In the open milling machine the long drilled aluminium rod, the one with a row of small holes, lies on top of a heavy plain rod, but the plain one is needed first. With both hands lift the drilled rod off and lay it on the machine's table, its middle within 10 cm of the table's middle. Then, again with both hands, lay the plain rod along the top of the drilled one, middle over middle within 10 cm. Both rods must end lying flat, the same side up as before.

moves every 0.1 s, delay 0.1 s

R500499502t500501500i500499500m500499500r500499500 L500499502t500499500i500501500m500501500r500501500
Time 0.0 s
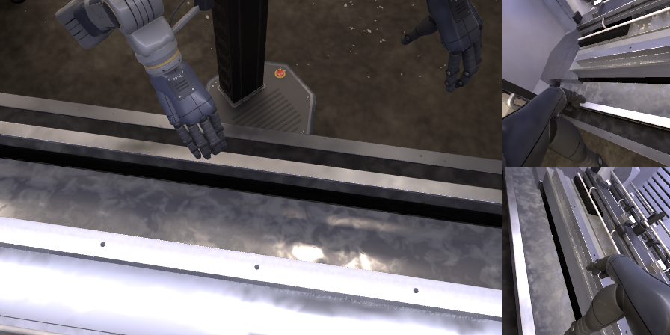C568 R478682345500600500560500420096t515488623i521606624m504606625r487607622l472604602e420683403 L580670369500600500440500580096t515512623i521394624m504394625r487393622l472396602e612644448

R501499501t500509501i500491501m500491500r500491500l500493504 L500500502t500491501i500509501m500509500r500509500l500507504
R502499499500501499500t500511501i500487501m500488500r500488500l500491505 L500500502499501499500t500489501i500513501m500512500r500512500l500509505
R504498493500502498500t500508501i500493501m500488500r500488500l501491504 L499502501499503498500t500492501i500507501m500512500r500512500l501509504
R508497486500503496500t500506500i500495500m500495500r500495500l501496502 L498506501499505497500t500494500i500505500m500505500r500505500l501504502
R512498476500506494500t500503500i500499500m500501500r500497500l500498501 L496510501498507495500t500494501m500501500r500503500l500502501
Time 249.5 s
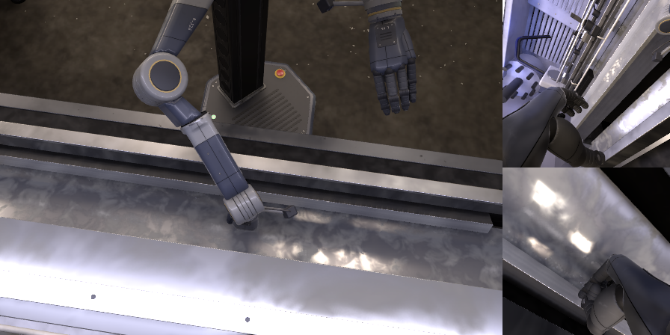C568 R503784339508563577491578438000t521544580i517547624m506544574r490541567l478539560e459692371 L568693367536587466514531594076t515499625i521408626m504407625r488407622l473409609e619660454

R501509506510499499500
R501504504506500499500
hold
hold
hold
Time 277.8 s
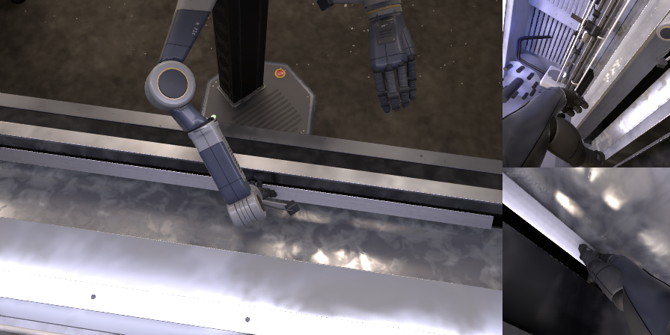C568 R506777358510533594495595468000t564596580i522569599m505558609r487568601l469562587e460697373 L568693368536587466514531594076t515499625i521408626m504407625r488407622l473409609e619660454

R504511520i500506504m501514502r500502501 L501500499
R503508516508499498500m501517503
R502505512505499499500i501507504m501517500
R502502507503500499500i501507504m502519501
R501499501501500499500m501518500
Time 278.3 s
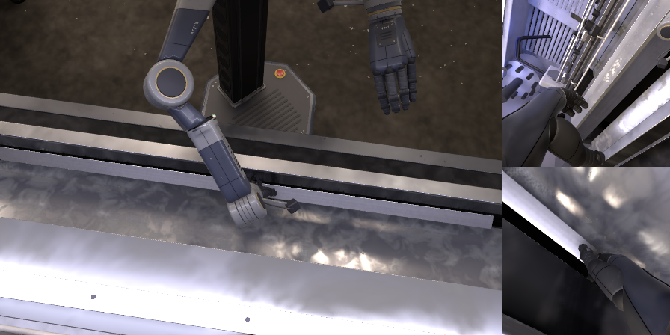C568 R506777358510534594494594467000t564596580i523571601m505563607r487570602l469562587e459696373 L568693367536587466514531594076t515499625i521408626m504407625r488407622l473409609e619661454

R500499495499499499500m501516501
R499498490496499500500m501514501r500499500l500499500
R498495484492500501500i499497498m500511501
R496491480488500501500i499496497m499503500e497484497
R496489477485500502500m499495499
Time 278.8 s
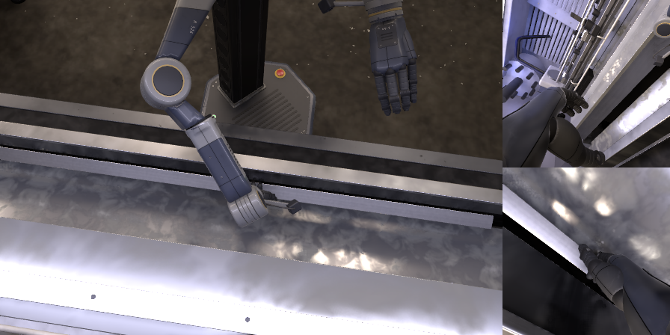C568 R506775351509544589494590456000t564596580i523575603m506582608r487570602l469562587e457691372 L568693367536587466514531594076t515499625i521408626m504407625r488407622l473409609e619661454

R496488476483500503500m499493499
R496488476483500503500
R496488476483500502500
R497488479483500502500m500499500
R498488484484500502500m500499500 L500500501
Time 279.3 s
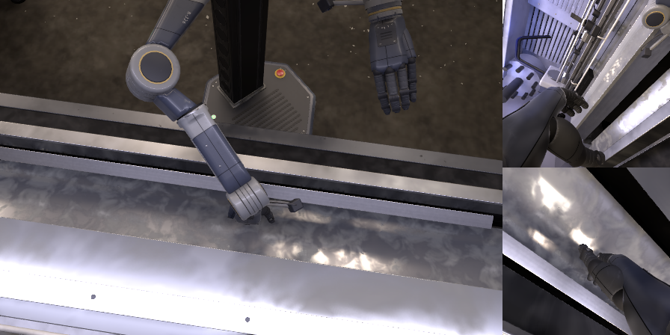C568 R503770336506571571490571430000t564596580i522573601m505576607r487569602l469562588e453681372 L568693367536587466514531594076t515499625i521408626m504407625r488407622l473409609e619660454

R499492492490501501500
hold
R500499502499500500500
hold
R500500501
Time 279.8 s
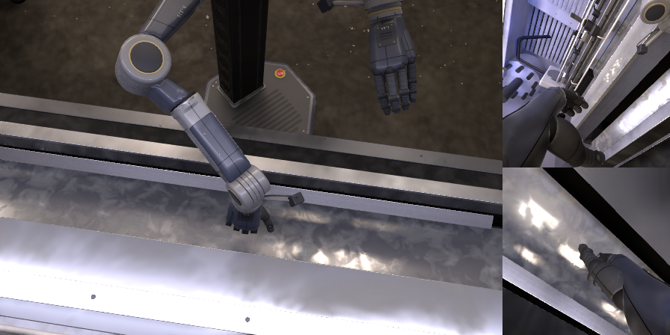C568 R503768333505579561489561422000t564596580i522573601m505575607r487569602l469562588e451678372 L568693367536587466514531594076t515499625i521408626m504407625r488407622l473409609e619661454

hold
R503498501i501508504m500509504r500509504l499507504
R516493498500501498500e512497495
R530489493499503497500
R536487491499503496500
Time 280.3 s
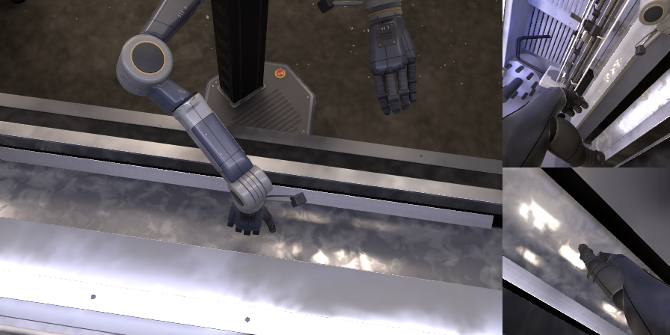C568 R508766331508579561489562422000t564596580i523579605m505583610r487577606l468568591e455677371 L568693367537587466514531594076t515499625i521408626m504407625r488407622l473409609e619660454

R537487491500503496500
R536487492499504496500
R536487492499504496500
R535487492499503495500e528500493
R536487492499503495500
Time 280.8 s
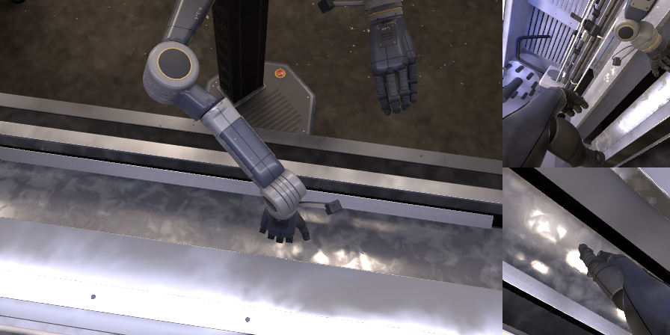C568 R528759325518578560488562422000t564596580i523580605m505584611r487578606l468569591e468678367 L568693367536587466514531594076t515499625i521408626m504407625r488407622l473409609e619661454

R536486491499504496500
R533488492499503496500
R520493496
R506497500500501499500
hold
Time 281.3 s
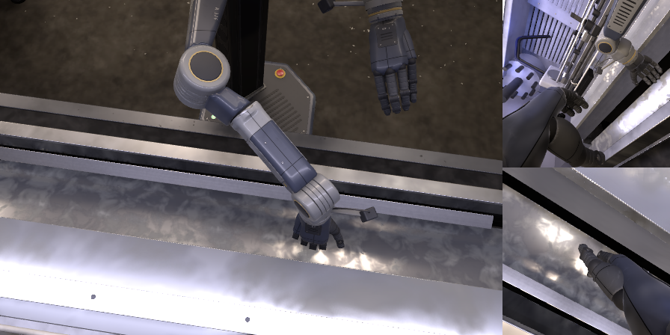C568 R544754321525578558489562422000t564596580i523580605m505584611r487578606l468569591e478678366 L568693367536587466514531594076t515499625i521408626m504407625r488407622l473409609e619661454

R499499502
R500500502 L500500502
R500504502e503504500 L501505502e500504500
R500512502e503512500 L501513502e500512500
R501519502e503521500 L500519501e500520500
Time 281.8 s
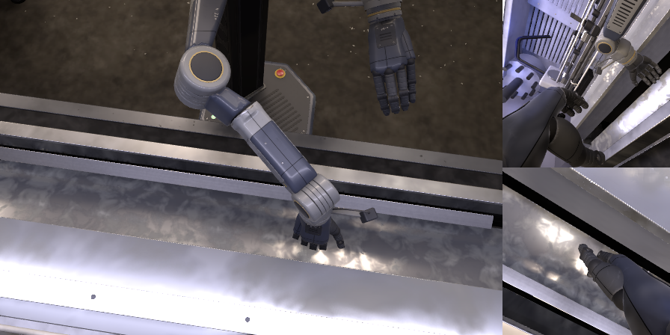C568 R544756321526577558489562422000t564596580i523580605m505584611r487578606l468569591e478680366 L568695367536587466514531594076t515499625i521408626m504407625r488407622l473409609e619663454

R500524501e503525500 L500523501e500524500
R500524501e503525500 L500524502e501525500
R500520502e503523500 L500521502e500523500
R500513502e502518500 L501514502e500518500
L500505502
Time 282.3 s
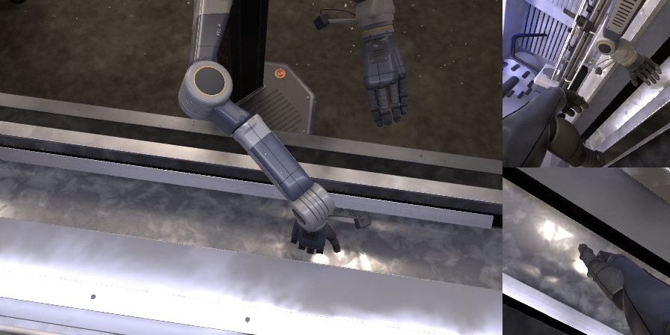C568 R544768321526577558489562422000t564596580i523580605m505584611r487578606l468569591e478693366 L568708367536587466514531594076t515499625i521408626m504407625r488407622l473409609e619675454

L500500502
R500499502
hold
hold
hold
Rt507491506i499503506m500496499r500499500
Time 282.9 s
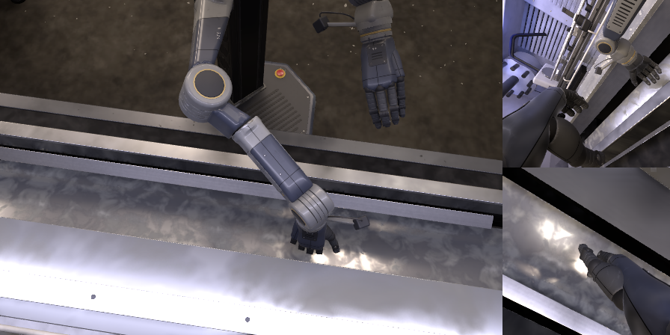C568 R544769321526577558489562422000t564596580i523580605m505584611r487578606l468569591e478693366 L568708367536587466514531594076t515499625i521408626m504407625r488407622l473409609e619675454

Rt512465523i496510516m500482493r500489496l501496499
Rt497434539i494519518m500470483r501475486l504484492
Rt460412539i493521512m501468472r502466469l507474480
Rt442425523m501477472r503473466l508476476
Rt452453506l507486478
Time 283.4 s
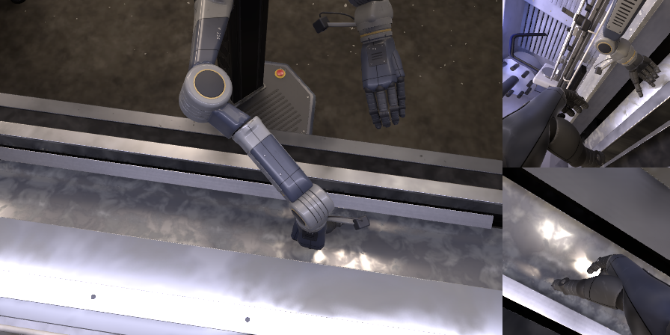C568 R544769321526577558489562422052t541510626i516605624m506548584r489544578l473544574e478693366 L568708367536587466514531594076t515499625i521408626m504407625r488407622l473409609e619675454

Rt476478497r501496490l505496488
Rt491491497m500499496r500499496l502499494
Rl502500497
hold
hold
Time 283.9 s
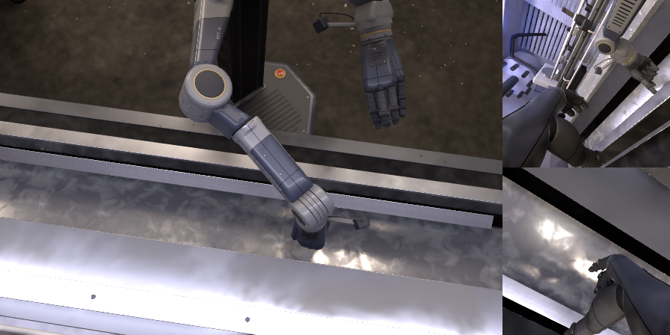C568 R544769321526577558489562422072t515488623i515605624m506544574r490540566l479539560e478693366 L568708367536587466514531594076t515499625i521408626m504407625r488407622l473409609e619675454

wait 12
Rt500512502i500488502 L502503493496503502500t500504500i500496500m500497500r500496500l499494498
Rt500518502i500482502 L505507485492505505500
Rt500517501i500483501 L507510483490506506500
Rt500512500i500488500 L506510483490506505500
Rt500512500i500488500 L505509483490506505500e507523506
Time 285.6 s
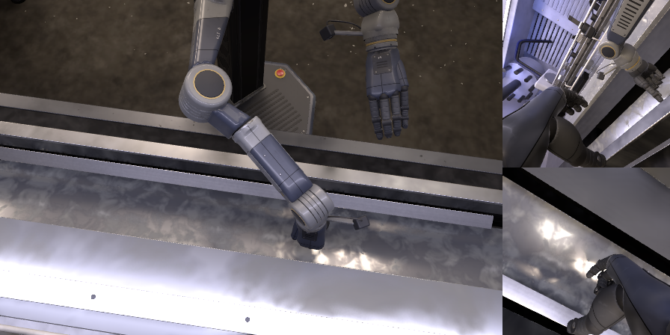C568 R544769321526577558489562422046t515505624i515588625m506544574r490540566l479539560e478693366 L570712360528584454518543589083t515502625i521404626m504405625r488403622l472404607e623685457

Rt500504500i500498500 L504508482490506506500e506522506
Rt501514499i501489499m500500499r500501499l500500498 L505509483490506506500
Rt500502500i500497500m500499500r500501500l500500499 L505509483491506505500
Rt500503500i500495500 L506508482490506505500
Rt500504500i500495500 L506509482490506506500
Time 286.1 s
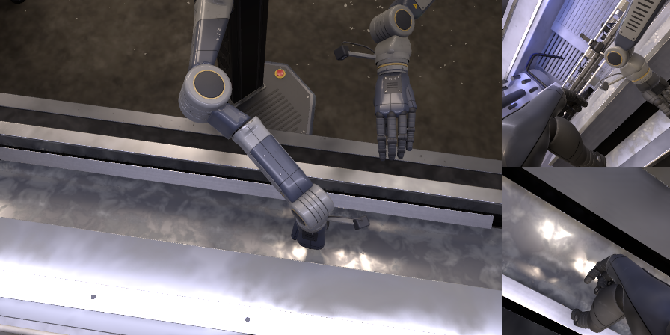C568 R544769321526577558489562422028t515517624i516576625m506544574r490541566l479539559e478693366 L572716348513576437523559577084t515503625i521404626m504404625r488403622l472404607e624699459

Rt501521496i501479496m500500498r500500498l500500498 L505509483490506506500
Rt500504500i500496500m500501500r500499500l500499500 L505509483490506505500
Rt499496501i499505501 L505510482490506505500
R500500502i499512502m500500502r500500501 L505509483491506505500
R503504505501500500500 L503506491495503503500
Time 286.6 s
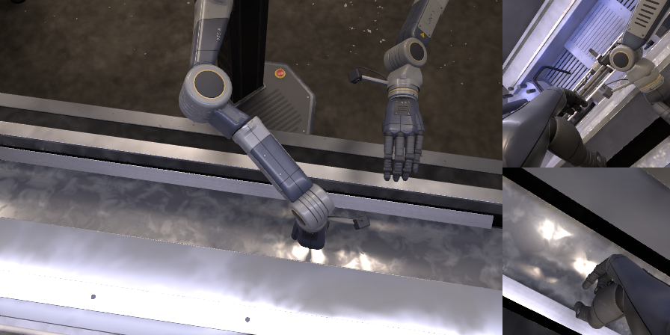C568 R544769321526577558489562422021t515522624i516571625m506544574r490540566l478539559e478693366 L574722337498564423524575562084t515503625i521404626m504404625r488403622l472404607e620717460

R505508508502500500500 L501501499498501501500
R507510509503500499500
R507510509503500499500
R507510509503500500500
R506510509503500500500
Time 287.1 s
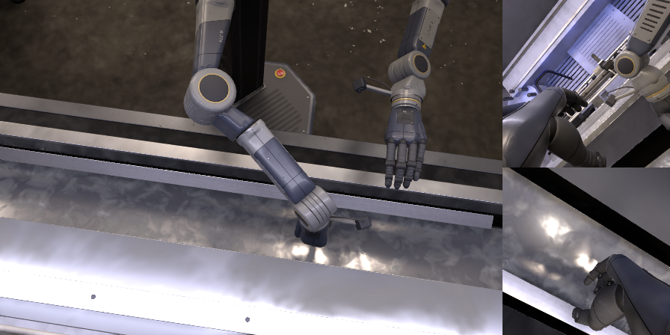C568 R547774325526574561489566425026t514518625i515575626m506543575r490540566l478538559e481698367 L575722335495562422524577559084t515503625i521404626m504404625r488403622l472404607e619719460

R507510509503500499500
R506510509504500499500
R504510510504500500500
R502510511504500500500
R501510512504500499500e506506501
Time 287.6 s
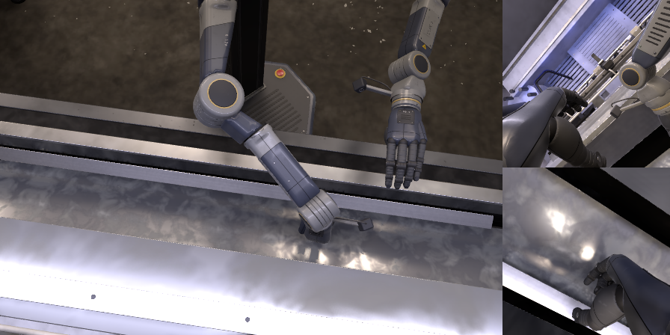C568 R550780329527569567490571430026t514518625i515575626m506543575r490540566l478538559e485703367 L575723335495562422524577559084t515503625i521404626m504404625r488403622l472404607e619719460

R501510511504500499500
R501508510503500499500
R501506510502500500500
R501505509502500500500
R501505508502500500500
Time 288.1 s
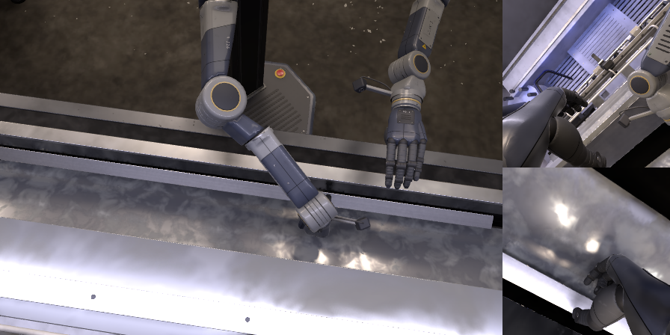C568 R551785334527565571490575435026t514518625i515575626m506543575r490540566l478538559e485705368 L575723335495562422524577559084t515503625i521404626m504404625r488403622l472404607e619719460

hold
R500500503
hold
hold
R500500505
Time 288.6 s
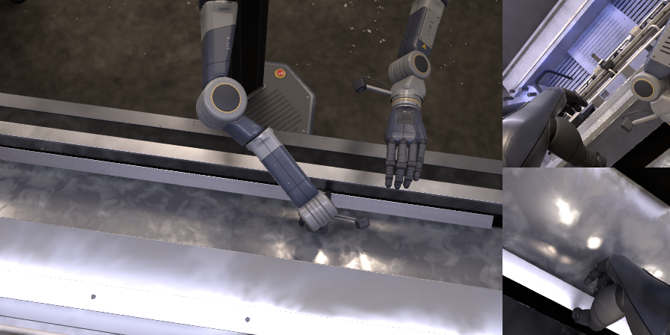C568 R551786336527564572491576436026t514518625i515575626m506543575r490540566l478538559e485706368 L575723335495562422524577559084t515503625i521404626m504404625r488403622l472404607e619718460

R501502509501500500500
R501503509
R501502508499500500500t501501500
R500502506497500500500
R500501505496500500500t501502500i500498500
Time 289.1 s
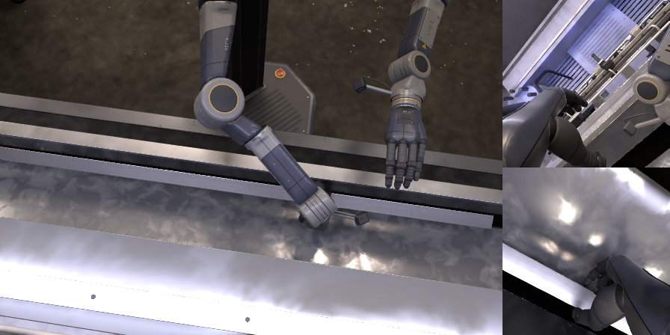C568 R551788339527564572491576436026t515519625i515575626m506543575r490540566l478538559e483706368 L575723335495562422524577559084t515503625i521404626m504404625r488403622l472404607e619718460

R500501504495500501500
R500500503495500501500t500502500i500497500
R501500502495500500500t500511498i500491498m500500499r500500499l501501499
R501501502496500500500t501520495i502483496m500500497r500500497l501501498
Rt500503499i499500500m500501500r500500501l500500501
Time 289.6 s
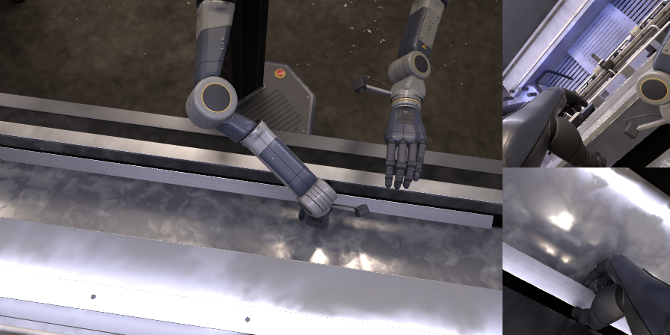C568 R552789339527570566490571430021t515520625i515569625m506543574r490540565l479539559e480704368 L575723335495562422524577559084t515503625i521404626m504404625r488403622l472404607e619718460

Ri499504501m500500501r500500501l500500501
Rt500503499i499505501
Rt500505499m500500501
Rt500506499i500501500
Rt500507499
Rt500507499i500499500
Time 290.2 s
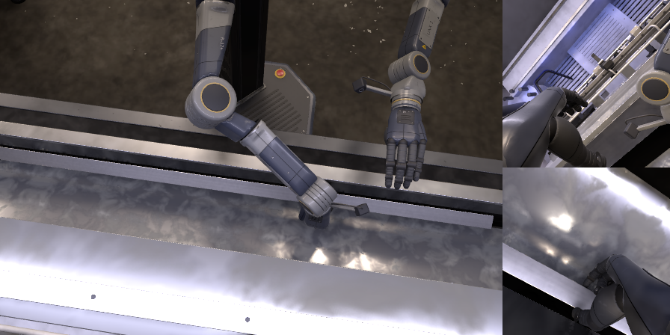C568 R552789339527570566490571430024t515519625i515572625m506543574r490540566l479539559e480705368 L575723335495562422524577559084t515503625i521404626m504404625r488403622l472404607e619719460

R500500502t500508499
R499500501498500501500
R499500499t500509499
hold
R499499499t501510498
R499500499t501511498
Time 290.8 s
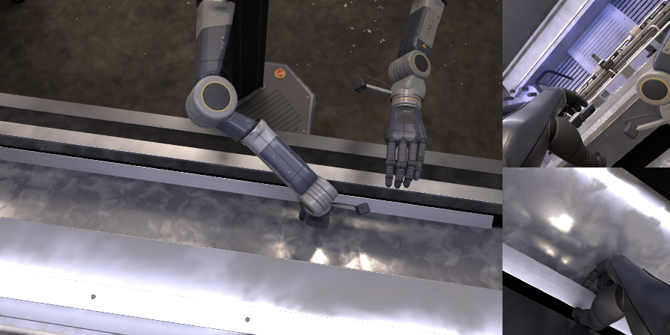C568 R551789339527571566490570429024t515519625i515572625m506543574r490540566l479539559e480704368 L575722335495562422524577559084t515503625i521404626m504404625r488403622l472404607e619718460

Rt501511498
Rt501512498
Rt501513498
R499501498
R499502497t501514497
Rt501515497
Rt501516497
hold
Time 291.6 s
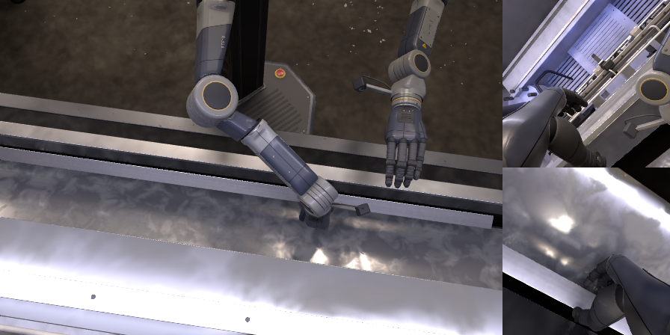C568 R551788338527571565490569429019t515523624i515572625m506543574r490540566l479539559e481705368 L575722335495562422524577559084t515503625i521404626m504404625r488403622l472404607e619718460

R499503501
R499502501t500510498i500502500
R500500500501500500500t500509498
R500497500502500500500
R500497502503500500500t500507499
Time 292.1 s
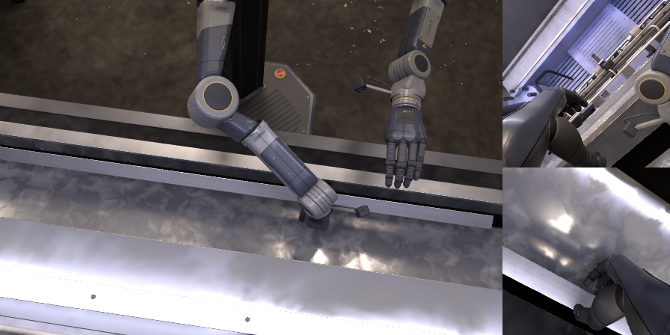C568 R551788338527569567490571430019t515524624i515573625m506543574r490540566l479539559e481705368 L575723335495562422524577559084t515503625i521404626m504404625r488403622l472404607e619719460

R500499504504500499500
R500501506503500499500t501504500
R501502507t501501500
R501503507499500500500t500499500
R501504506497500501500t500497501
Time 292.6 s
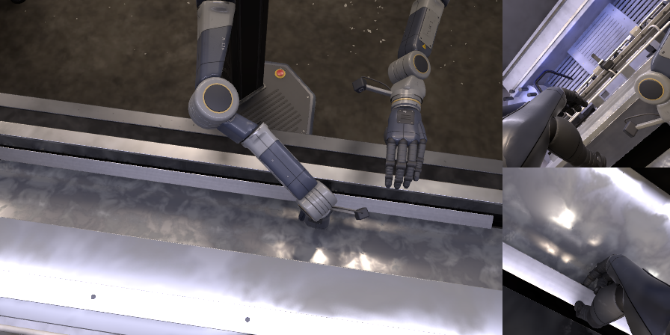C568 R551788339528567569490573433016t516528623i515574625m506543574r490540566l479539559e481706368 L574722335495562422524577559084t515503625i521404626m504404625r488403622l472404607e619718460

R501504506497499501500t499495501e503497499
R501505507498499501500t499495501
R502505507t498494501
Rt498494501 L500499501
Rt498494501 L500499501
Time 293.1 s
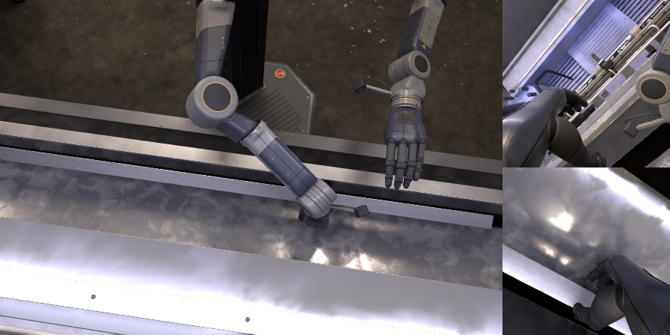C568 R551789339527569567490571431020t516524623i515574625m506543574r490540566l479539559e481704368 L574723335495562422524577559084t515503625i521404626m504404625r488403622l472404607e619719460

Rt498494501
Rt497494501
R501501504t497496501
R500496500501500500500t498498500i500502500
R500494497502500499500t498498500 L500499502
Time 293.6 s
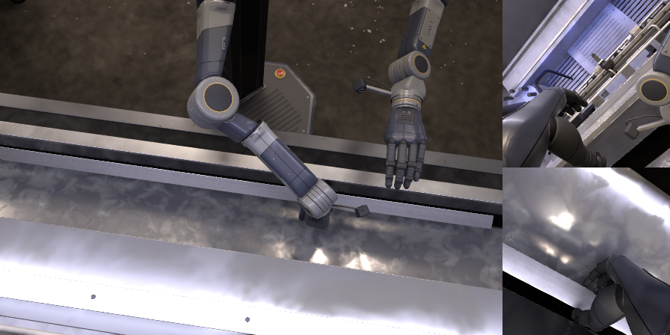C568 R552789339527568568490572432026t514517625i515574625m506543574r490540566l479539559e481705368 L575723335495562422524577559084t515503625i521404626m504404625r488403622l472404607e619718460

R500494496502500499500
R500496499502500500500t500499500 L500499502
R500498502503500500500
R500500505503500500500t501500500
R501501506503500499500t501500500
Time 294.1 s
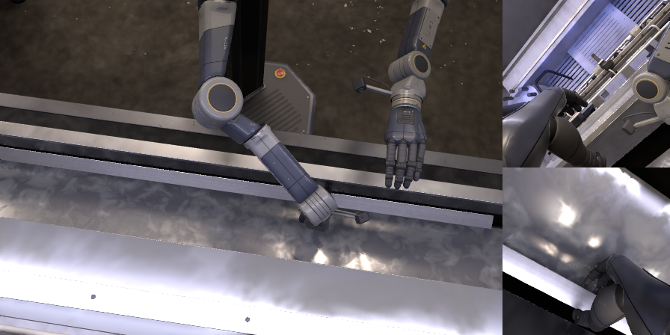C568 R551787338528564572490576436027t514517625i515575625m506543574r490540566l479539559e483706368 L575723335495562422524577559084t515503625i521404626m504404625r488403622l472404607e619718460

R501502507t501500500
R501503508501500500500t501500500
Rt501499500
hold
Rt501498500
Ri499501500
R500500503
R501501503498500500500
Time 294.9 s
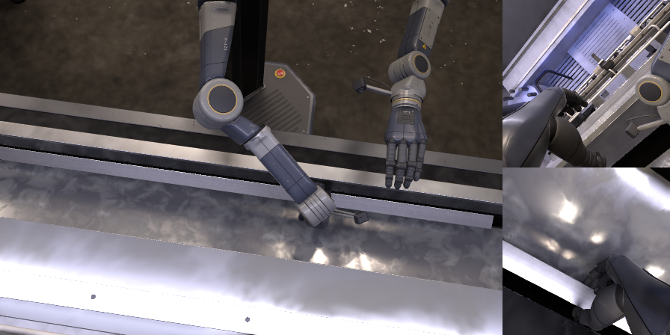C568 R552789340528562573491578438024t515520624i515574625m506543574r490540566l479539559e483707368 L575722335495562422524577559084t515503625i521404626m504404625r488403622l472404607e619718460

R501501504496500501500t501497500i500502500
R500501504495500501500i500503500
R500502504495500501500t500501500i500500501
R501502504495500501500t499500500 L500499502
R501501505495500501500i499502501
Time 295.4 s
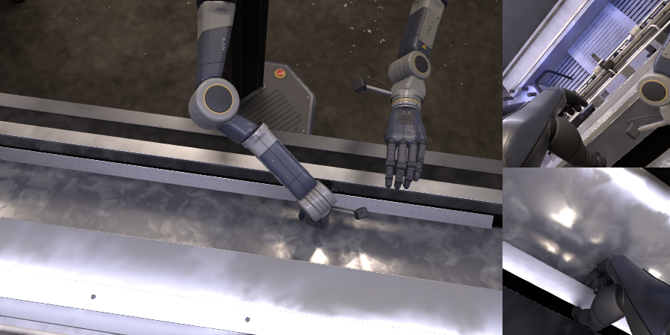C568 R552789340528567569490573433024t516519625i515572626m506543574r490540566l479539559e481706368 L575723335495562422524577559084t515503625i521404626m504404625r488403622l472404607e619718460

Ri499502500
Rt499501499i499503499
hold
hold
R500501503497499501500t500502499i500504500
R500501501495499501500i500505500
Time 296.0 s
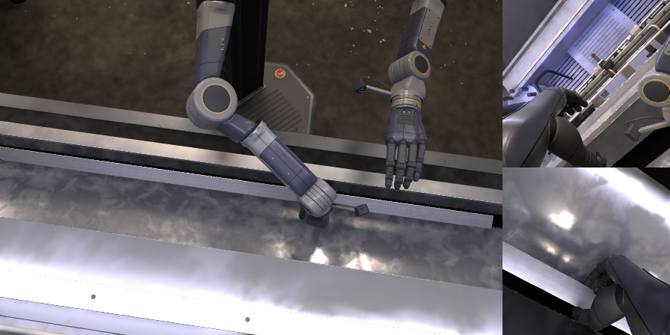C568 R552790340527568568490572431023t515519625i515571625m506543574r490540566l479539559e480705368 L575723335495562422524577559084t515503625i521404626m504404625r488403622l472404607e619718461

R499501499495500501500i500506501
R499502498496501501500t499503499i499507501
R499502497496500501500t499504499i499508501
R499501496496500501500t500506499i499509501
Rt500507499
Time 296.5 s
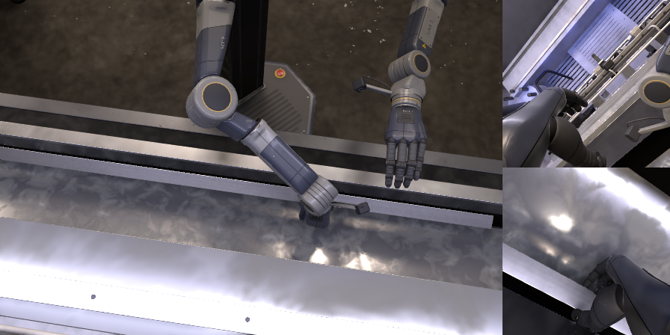C568 R552790339526571565490569428025t515516625i515570625m506543574r490540566l479539559e480705368 L575722335495562422524577559084t515503625i521404626m504404625r488403622l472404607e618718460

Rt500508499i499510501
Rt500509499i499511501
Rt501510498
Rt501507499i499505500
Rt502520497i502487497m500500498r500500499l500500499
R498501496t503534491i504472490m500500497r500500497l500500497
Rt505546483i506462482m500500497l501500497
